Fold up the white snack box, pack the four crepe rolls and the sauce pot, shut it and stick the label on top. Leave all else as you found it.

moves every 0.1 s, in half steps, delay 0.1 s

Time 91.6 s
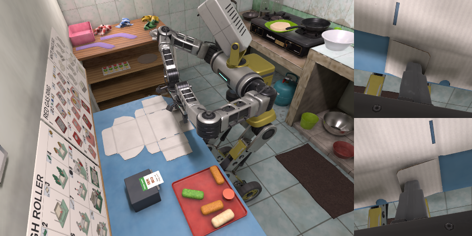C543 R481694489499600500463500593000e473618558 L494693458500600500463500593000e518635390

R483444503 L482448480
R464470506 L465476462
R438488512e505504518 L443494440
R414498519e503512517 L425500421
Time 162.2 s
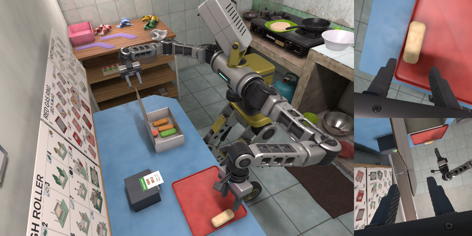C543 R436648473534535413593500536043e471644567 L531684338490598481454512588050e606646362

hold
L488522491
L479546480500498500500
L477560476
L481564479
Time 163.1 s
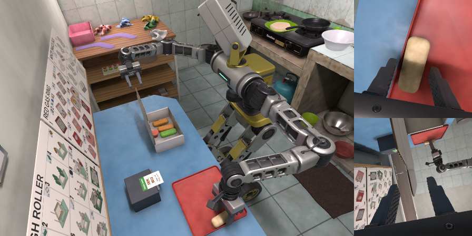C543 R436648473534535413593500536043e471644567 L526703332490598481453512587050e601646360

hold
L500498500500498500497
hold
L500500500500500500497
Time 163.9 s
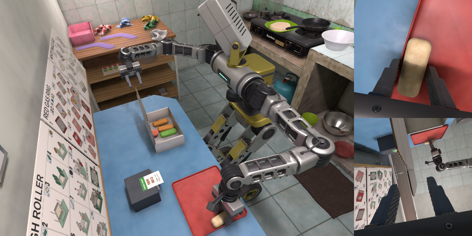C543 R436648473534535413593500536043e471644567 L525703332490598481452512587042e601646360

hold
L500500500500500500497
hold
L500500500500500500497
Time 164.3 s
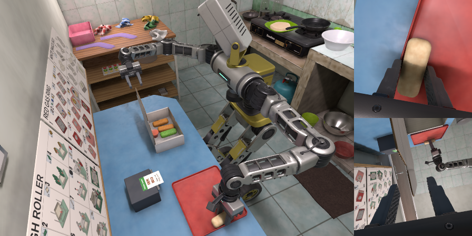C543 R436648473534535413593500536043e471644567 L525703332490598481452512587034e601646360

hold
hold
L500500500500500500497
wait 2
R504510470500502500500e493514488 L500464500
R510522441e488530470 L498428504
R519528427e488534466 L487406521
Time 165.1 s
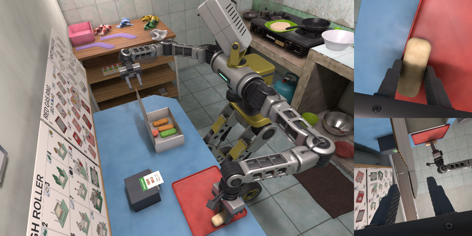C543 R438651465533535412593500536043e470647564 L525693333490598481452512587034e601645360

R523528427 L470404545503502501500
R525526431 L450436574503504501500
R521522440498502501497 L434476599505504502500
R513514465 L425498611505504502500
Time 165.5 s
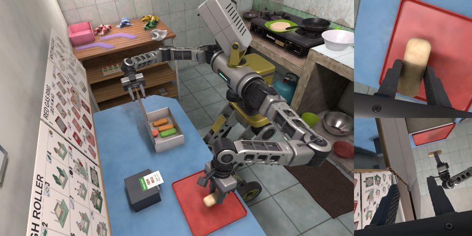C543 R443656451533534412594500535040e467651556 L513682350489598484454509589034e592642358

R504506491500500500497 L424500614505506502500
L425500616506506503500e418476498
R500500500500500500497 L426500613506504503500e417470503
L427498610506504503500
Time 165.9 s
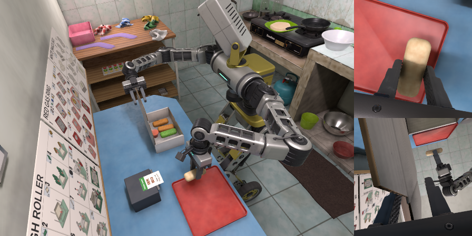C543 R443656451533534412594500535034e467652556 L497681375486598488458505590034e574636357

R500500500500500500497 L428498612506506503500
L430500616506506503500
R500500500500500500497 L435500617504504502500
L442500620504504502500e401478544
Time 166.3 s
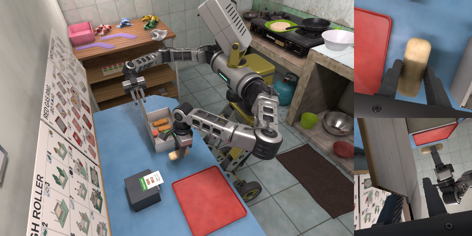C543 R443656450533534412594500535028e467652556 L482681401485598492461501592034e552632363

R500500500500500500497 L450500623503506501500
L458500620501506502500
R500500500500500500497 L465506614501504502500
L476528583501504502500
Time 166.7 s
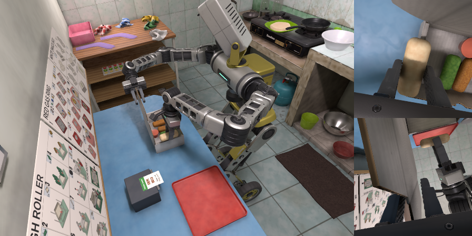C543 R443656451533534412594500535022e467652556 L473683426484598493464500593034e532629375

R501498502500500500497 L485552547
R500500500 L494566517
R500500500500500500497 L499568503
L502564499
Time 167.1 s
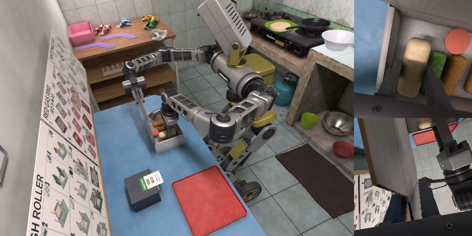C543 R443656451533534412594500535016e467652556 L472695430484598494465500594034e527635378

R500500500500500500497 L502556499
L500534500
R500500500500500500497 L500512500500500500508
hold
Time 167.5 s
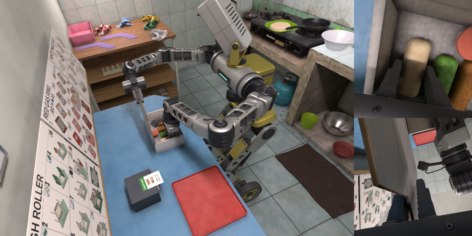C543 R443656451533534412594500535009e467652556 L472703430483598494465500594039e526639378

R500500500500500500497
hold
R500500500500500500497 L500492500
L500464500e503476501
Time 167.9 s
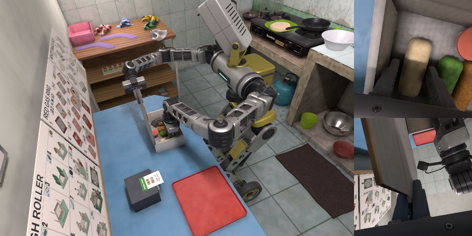C543 R443656451533534412594500535003e467652556 L472702430484598494465500594042e526639378

L499432498e507460501
R500500500500500500508 L502412496503498498500
L505410488508492498503
L510436469518480495500
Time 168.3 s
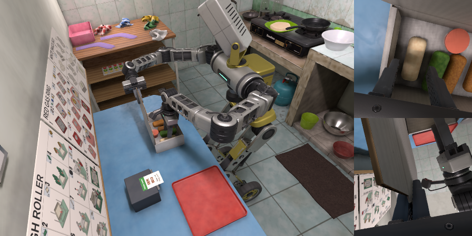C543 R443656451533534412594500535003e467652556 L472685429484599496462498593045e529630377

L520470450532468491500
L524486433541460488503
L525486426546454488506
L524486424548452487500
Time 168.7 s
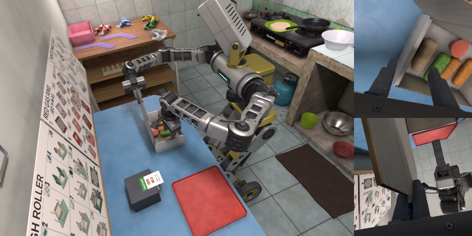C543 R443656451533534412594500535003e467652556 L477680415489597521437477574051e544635366

L522484425549452486500
L509484435548454484500
L492484445547456482500e530516488
L468486460550458479500e502514499
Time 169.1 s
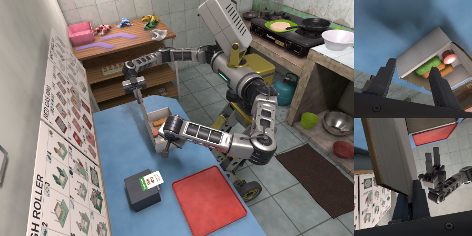C543 R443656451533534412594500535003e467652556 L478675400487583555411465531051e556640360

L449486471552460478500
L440486479551462476500
L435484479551464476500
L433482478553464477500
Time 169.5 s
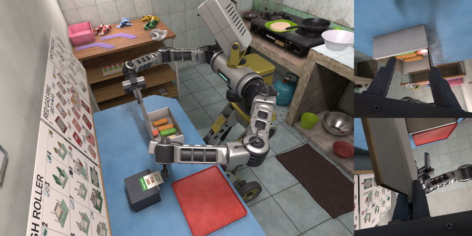C543 R443656451533534412594500535003e467652556 L465672395481558579403478492051e548645363

L434484480552462478500
L437486490545466479500
L444488502537472484500
L456492527520484491500
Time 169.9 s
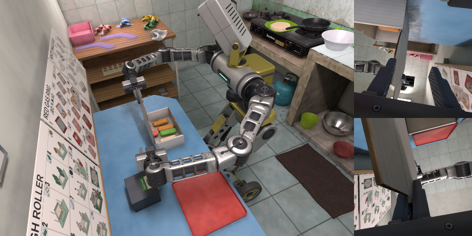C543 R443656451533534412593500535003e467652556 L452669394468535588406499466051e538650369

L470498545507494496500
L485498534
L495500512
hold
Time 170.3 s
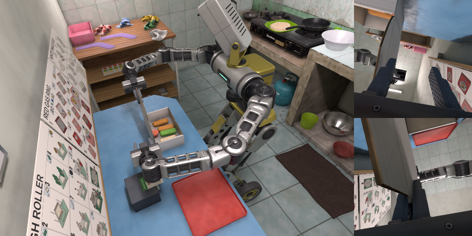C543 R443656451533534412593500535003e467652556 L449669400468534588406500465051e537651370

hold
R500500500500502500490 L519500510
L538500518
L540500521e553500472
R500500500500500500500 L533500525500500500503e541498479
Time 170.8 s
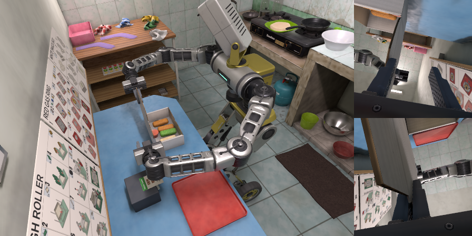C543 R443656451534534412593500536003e467652556 L455669402467535588406500465051e544652365

R497500499 L526500529500500500503e531500485
L519500533e522500490
L513500536e515500494
L508500539e507496496
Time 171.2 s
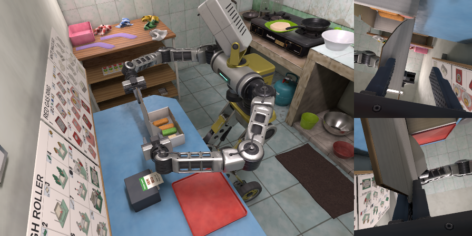C543 R443656451534534413593500537002e467651555 L459669409467535588407500464053e550652363

L507500537
L509500536500500500495
L501500534
L493502532500502500492
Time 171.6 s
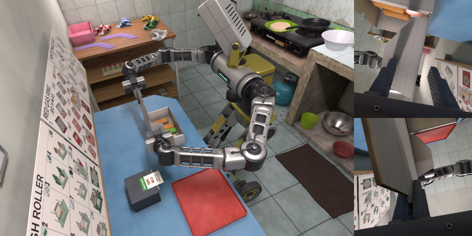C543 R443656451534534413593500536002e467652555 L461669416466535588407500464048e551651362

L487502530
L485500527500500500488
L483500523
L485500522502500499489
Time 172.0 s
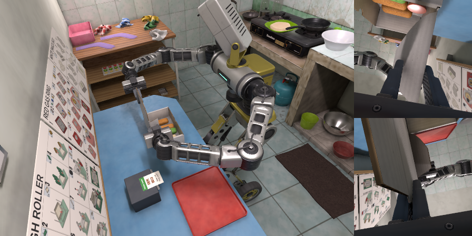C543 R443656451534534412593500536002e467652556 L458669422467535588406500465029e547651364

L484500516
L487500514500500500482
L485500506
R499500494501504502523 L488500507
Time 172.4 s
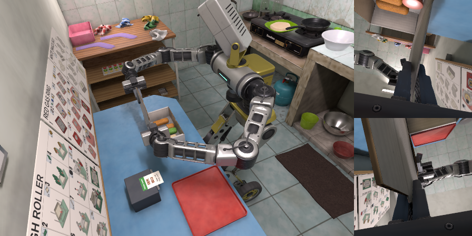C543 R443656451535534413593500537003e467652556 L455669424467534588407500464007e544652365

R500500496 L491500508
R496498505500502500507
R486488533
R478478558500502500506
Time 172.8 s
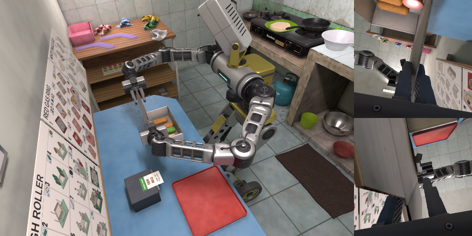C543 R442656452533535412593500536030e467651557 L454669425467534588406500465006e543652366

R472470576
R467472576500500500510e510482529
R445490554
R425514531500498500507
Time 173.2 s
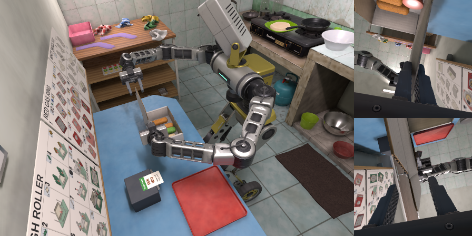C543 R435650468532535412594500535046e469649562 L454669425467534588406500465006e543651366

R433546512e485520449
R455568505500500500500e489534460 L499500498500500500500
R480578502e498536485
R501572502
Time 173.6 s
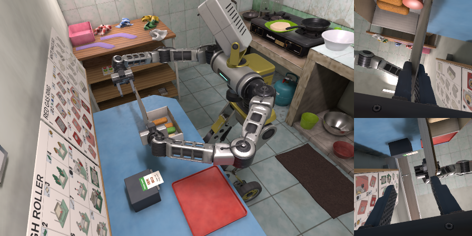C543 R423661471533534412594500535053e467654554 L453669425467534588406500465006e543652366

R522544506
R534516511
R540502510
R540502502
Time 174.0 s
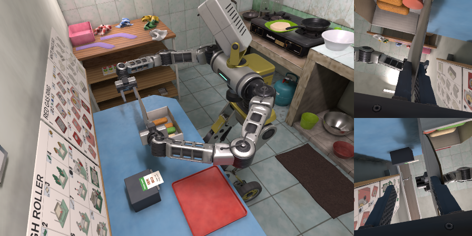C543 R428669472532534412594500535053e470658561 L454669425468534588406500466006e543652366

R538502494
R537502488
R534502483
R533502477
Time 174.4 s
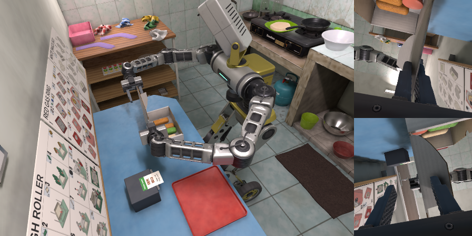C543 R435669471532534412594500534053e472659566 L454669425469534589406500467006e542652366

R535502476
R535502476500498500496
R526500474
R516500471500500500491
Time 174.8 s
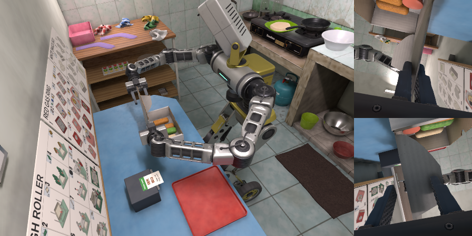C543 R442669466533535412594500535048e472660567 L454669425469534589406500467006e543652366

R510500469
R507500468500498500488e489492481
R506498469e492496482
R504500470500498500490e493502479
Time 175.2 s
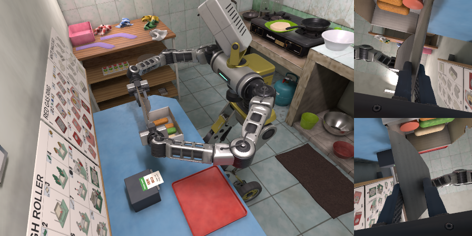C543 R443669460533535412594500535029e471659563 L454669424469534589406500467006e543652366

R501500474500500500489e491498480
R502500478500500500490
R497498483500498500481 L495500503
R495500487
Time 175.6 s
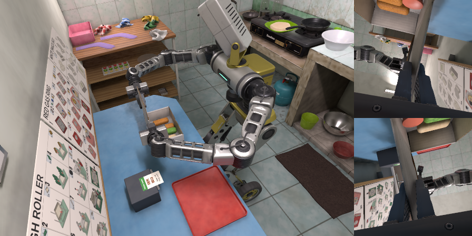C543 R443669456533535412594500535008e469659560 L454669424469534589406500467006e543652366

hold
hold
R502500492
hold
R503500494498502504500 L499500507499496503500
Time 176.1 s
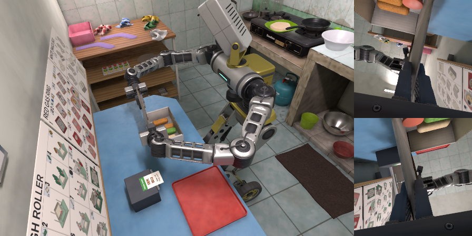C543 R442669456534535413593500536007e469659559 L454669424468534588406500466006e543652366

R514500497493502516500 L509502511494496517500
R526502501486502533500 L521504516487498535500
R535508505480502546500 L530508520483498547500
R538512506478502551500 L534512520481498552500
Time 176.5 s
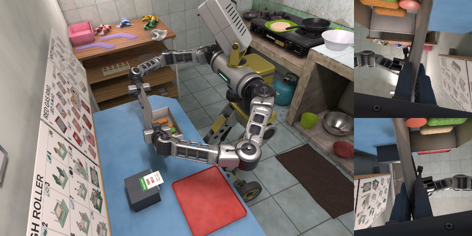C543 R447670457526534410591524535008e472661566 L458670426461533586409477467007e550654363

R535514505479500549500 L531516519483498551500
R530514504484500541523 L525516516485498543500
R524514505489500522500 L514510513493498525500
R516512512495502507528 L504504507498498508500
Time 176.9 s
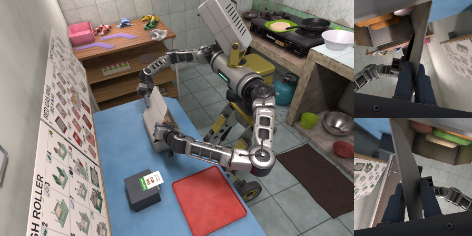C543 R453673459517530406579553531031e478665574 L464672428450530581420448470006e559657360

R506510527 L500502504
R498508538499500498510
R491504544
R486500545500500500500
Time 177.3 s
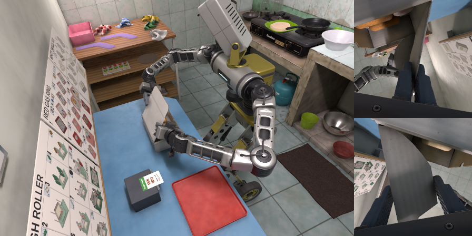C543 R453674468516529406579553530060e482665579 L463672428450529581421447470006e559657360

R483488555e522484531
R482474565503500501500e521470534
R485456550513504499500
R492440527529508498500
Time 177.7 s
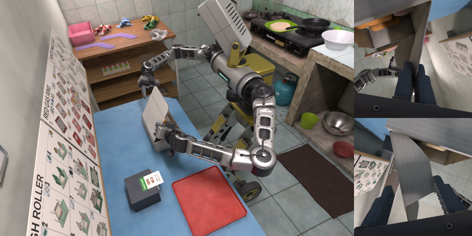C543 R450669478515533407580552531060e486659586 L463672429450529581421447470006e559657360

R498418522543510499500
R498402524552512498496
R500398516556514498500
R504406500559516499496
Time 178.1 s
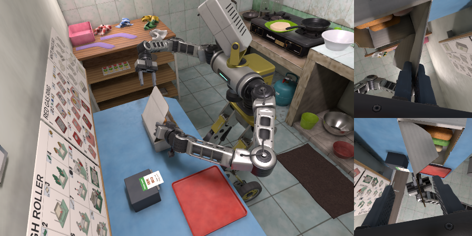C543 R449646483507568427584535541054e479645580 L463672429450529581421447470006e559657360

R516432459556516498500
R528464420552516498500
R535488395547512498500e465418361
R536498390543510499500e483424356
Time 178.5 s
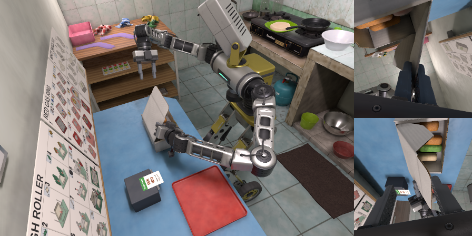C543 R456639465502591458589518542054e469627554 L463672429450529581421447470006e559657360

R535500391539512501500
R536502393537512500496
R536502397536510498500e539444349
R533500403534508499500e559450352
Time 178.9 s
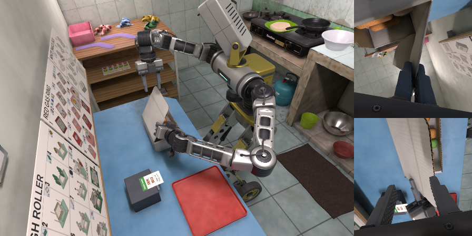C543 R463639443500599486592505538050e472614520 L463672429450529581421447470006e559657360

R527514418528506500500e557478369
R521538435523506501500e546506398
R512554461513504499500
R505558484504500500505
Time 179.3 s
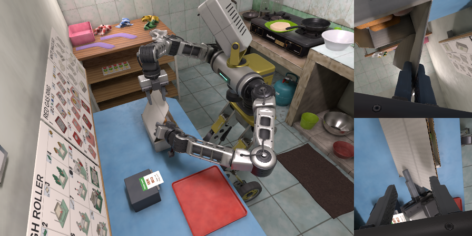C543 R467647431500600501594500535050e482613498 L464672429450529581421447470006e559657360

R504548500
R513534507
R517530506
R515536506
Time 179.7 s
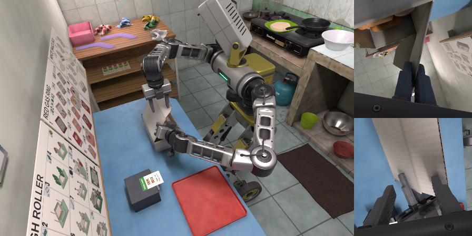C543 R470653432500600501594500535056e479616501 L464673429450530581421446471006e559657360

R514542504
R514544504498500501496
R505540502
R496534498499500503491
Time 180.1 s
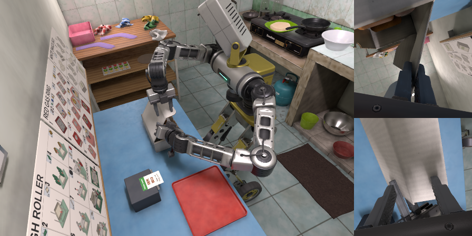C543 R472662433500600500594500535045e476620504 L464673429450530581421446471006e559657360

R491530496
R488524495500500500491
R488518495
R492518498500500500493e500502500 L500498500502500499524
